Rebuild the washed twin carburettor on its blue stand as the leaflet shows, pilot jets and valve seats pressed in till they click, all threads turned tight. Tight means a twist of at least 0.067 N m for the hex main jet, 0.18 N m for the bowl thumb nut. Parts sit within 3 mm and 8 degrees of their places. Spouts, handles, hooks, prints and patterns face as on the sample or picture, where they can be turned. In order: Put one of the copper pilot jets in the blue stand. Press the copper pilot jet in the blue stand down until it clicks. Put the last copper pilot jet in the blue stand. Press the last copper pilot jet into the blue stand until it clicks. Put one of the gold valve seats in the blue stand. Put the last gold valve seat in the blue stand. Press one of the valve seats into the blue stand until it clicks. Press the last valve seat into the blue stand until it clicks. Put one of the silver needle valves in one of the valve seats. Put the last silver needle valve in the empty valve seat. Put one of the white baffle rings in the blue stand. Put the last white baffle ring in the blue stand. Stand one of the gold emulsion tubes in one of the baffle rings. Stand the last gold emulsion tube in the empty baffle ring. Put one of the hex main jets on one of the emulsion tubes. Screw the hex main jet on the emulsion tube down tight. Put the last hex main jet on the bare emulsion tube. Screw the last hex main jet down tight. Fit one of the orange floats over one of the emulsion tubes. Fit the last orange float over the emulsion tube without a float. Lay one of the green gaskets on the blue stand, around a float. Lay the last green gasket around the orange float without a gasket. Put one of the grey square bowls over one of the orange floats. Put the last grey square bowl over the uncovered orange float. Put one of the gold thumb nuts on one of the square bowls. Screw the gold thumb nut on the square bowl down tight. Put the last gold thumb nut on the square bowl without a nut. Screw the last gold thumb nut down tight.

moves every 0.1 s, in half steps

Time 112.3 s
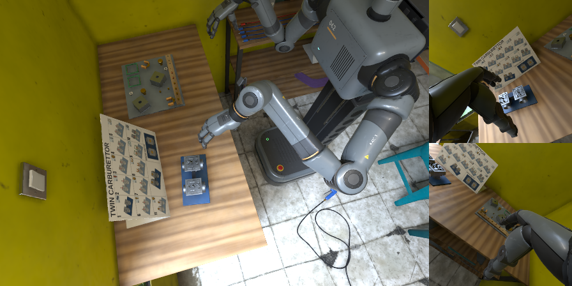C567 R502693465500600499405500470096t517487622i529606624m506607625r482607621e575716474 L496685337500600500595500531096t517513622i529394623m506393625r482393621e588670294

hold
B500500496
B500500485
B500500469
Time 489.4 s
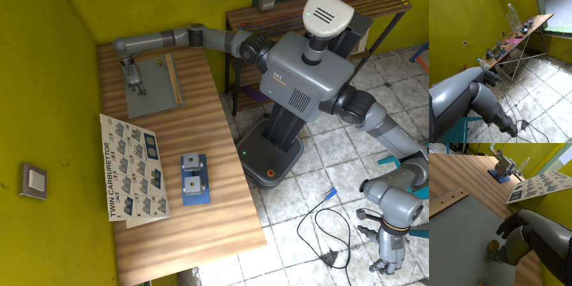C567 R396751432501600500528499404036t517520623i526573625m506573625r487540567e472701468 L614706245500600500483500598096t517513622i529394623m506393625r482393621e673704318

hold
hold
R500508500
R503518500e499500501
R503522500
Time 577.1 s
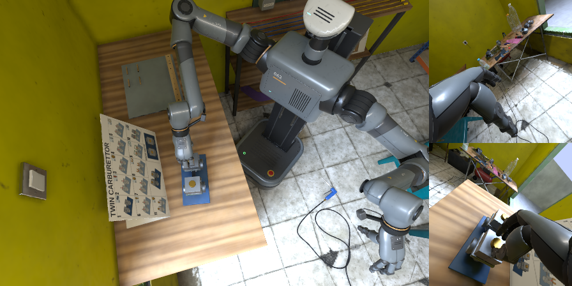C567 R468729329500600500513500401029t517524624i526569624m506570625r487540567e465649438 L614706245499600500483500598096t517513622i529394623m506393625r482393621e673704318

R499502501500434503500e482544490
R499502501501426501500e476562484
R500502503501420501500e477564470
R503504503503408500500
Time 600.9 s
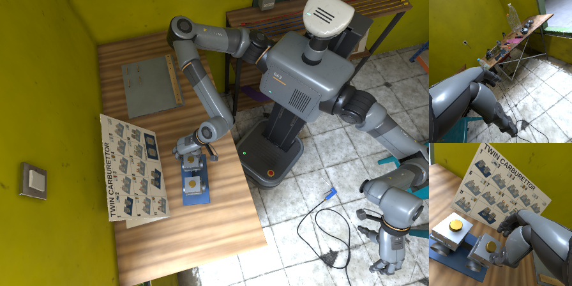C567 R468721329499600501401500488050t517513623i527580625m506580625r487540566e464650415 L614706245500600500483500598096t517513622i529394623m506393625r482393621e673704318

R505454509500450500500e498486562
R505460509500448500500e498494565
R503462509499448499500e501496565
R503466509499448499500
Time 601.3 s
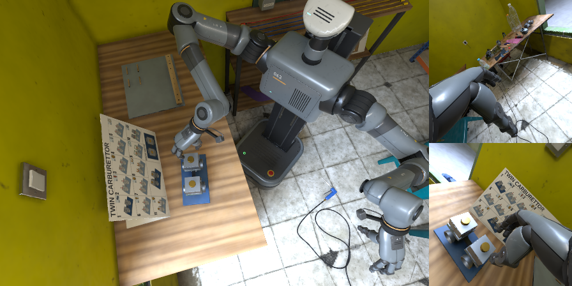C567 R469712331500600500413500450050t517513623i527580625m506580625r487540566e464648429 L614706245499600500483500598096t517513622i529394623m506393625r482393621e673704318

R505466509499448501500
R505468509499448501500
R505470509499448499500
R505470509500448497500
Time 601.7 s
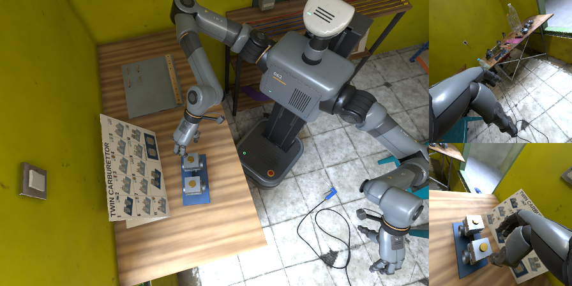C567 R470705332500600500439500420050t517513623i527580625m506580625r487540566e465649442 L614706245499600500483500598096t517513622i529394623m506393625r482393621e673704318

R503470509500450500500
R503474506499458501500
R501482504500470500500
R501490501500484500500
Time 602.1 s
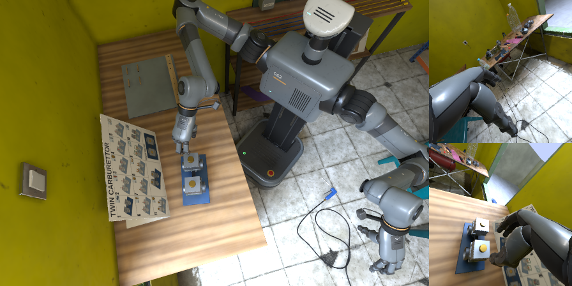C567 R471700334500600500464500407050t517513623i527580625m506580625r487540566e467649448 L614706245499600500483500598096t517513622i529394623m506393625r482393621e673704318

hold
hold
hold
hold
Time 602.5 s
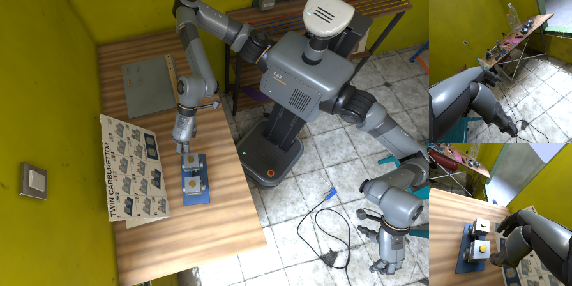C567 R471700333500600500464500407050t517513623i527580625m506580625r487540566e467649448 L614706245500600500483500598096t517513622i529394623m506393625r482393621e673704318

hold
hold
hold
hold
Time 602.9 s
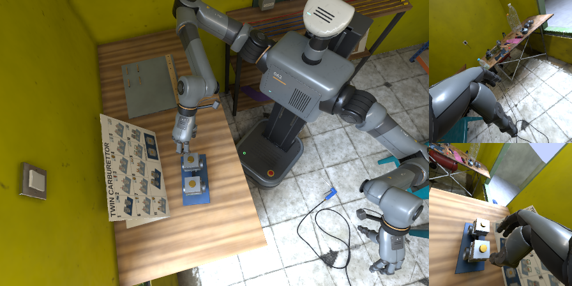C567 R471700333500600500464500407050t517513623i527580625m506580625r487540566e467649448 L614706245500600500483500598096t517513622i529394623m506393625r482393621e673704318

done
